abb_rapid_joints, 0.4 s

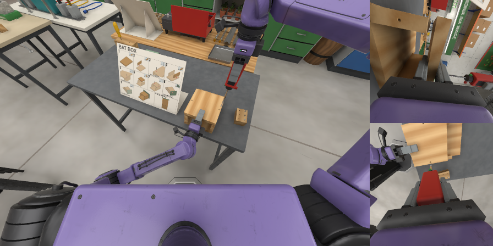R joints 137 37 60 92 88 113 -58, 497 -184 335, -2 -4 -100, 92 -39 0, 46. L joints 14 17 114 110 -75 53 153, 474 -87 107, 92 -40 0, 0 0 100, 22. Torso joints 797. Base. Head 0 60. Camera 117 -1 636, 50 0 -87, 0 -100 0
T_ROB_R: MoveAbsJ [137.0,36.6,59.7,92.5,87.8,113.5,-58.3], vmax, fine, tool0;
T_ROB_R: g_MoveTo 46.0;
T_ROB_L: MoveAbsJ [14.2,16.9,114.2,109.7,-74.8,53.5,152.8], vmax, fine, tool0;
T_ROB_L: g_MoveTo 22.0;
Set_torso [797.3];
Set_base [0.0,0.0,0.0];
Set_head [-0.1,60.3];

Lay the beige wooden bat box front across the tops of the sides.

T_ROB_R: MoveAbsJ [136.5,37.0,59.8,93.6,87.7,112.5,-57.1], vmax, fine, tool0;
T_ROB_R: g_MoveTo 35.9;
T_ROB_L: MoveAbsJ [14.1,16.7,113.8,108.7,-75.7,53.5,153.3], vmax, fine, tool0;
T_ROB_L: g_MoveTo 0.0;
